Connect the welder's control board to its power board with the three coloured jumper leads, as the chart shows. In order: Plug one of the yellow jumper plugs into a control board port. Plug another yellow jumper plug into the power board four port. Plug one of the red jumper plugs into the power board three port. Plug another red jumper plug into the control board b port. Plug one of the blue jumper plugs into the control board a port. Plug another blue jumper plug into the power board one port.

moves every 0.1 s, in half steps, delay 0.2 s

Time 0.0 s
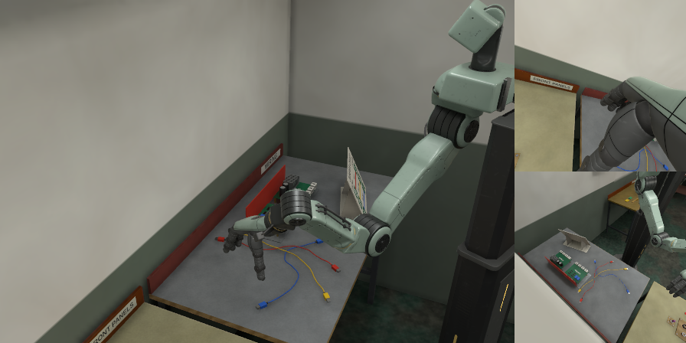C528 R489710518485599498436492577115t519487648i527625649m505626650r484626645e577707540

hold
E491492
E472474
E453456
E450453
E465467
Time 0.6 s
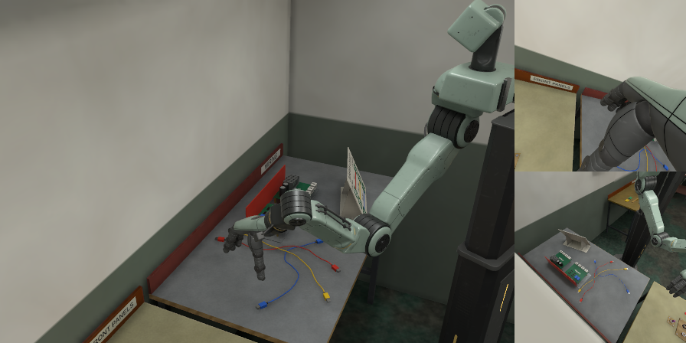C528 R489710518485599498436492577115t519487648i527625649m505626650r484626645e577707540

hold
hold
hold
hold
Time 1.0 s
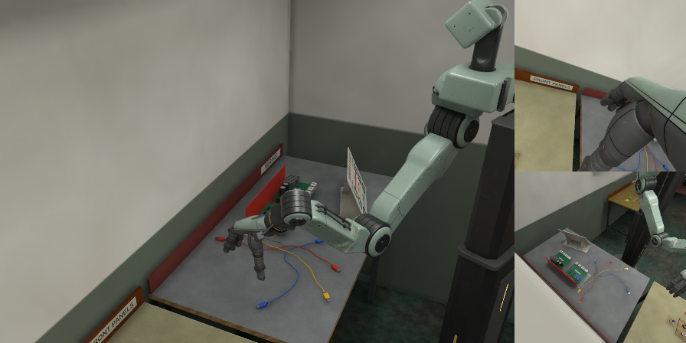C528 R489710518485599498436492577115t519487648i527625649m505626650r484626645e577707540

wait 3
Ri498500500m500490500r500497500
Ri496500500m500464493r500471500
Ri494500499m501438468r501436480
Ri494500499m502443451r502432450
Rm504468451r503457443
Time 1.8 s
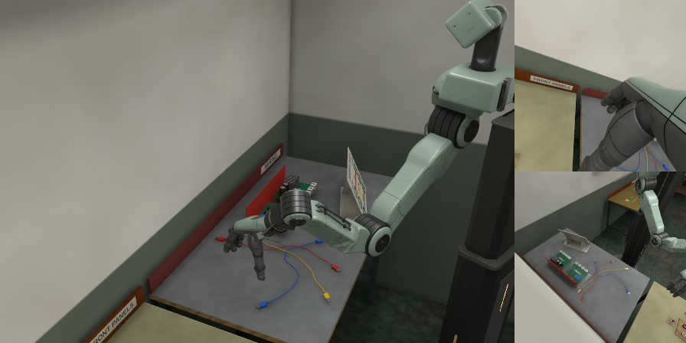C528 R489710518485599498436492577111t519487648i525625649m505611649r484617646e577707540

Rr502486461
Rm500497489
Rm500499497r500499492
Rr500501495
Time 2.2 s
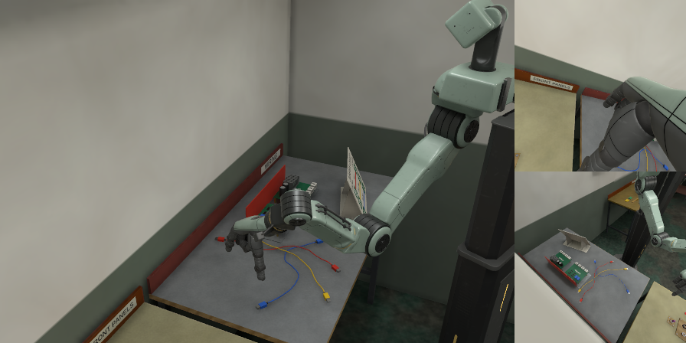C528 R489710518485599498436492577083t519487647i519625648m508553593r486548588e577707540

Rr500501496
Rt500501500i500496501
R506506508500498500500t500504501i500490502
R514514517498496501500t500507501i500487502
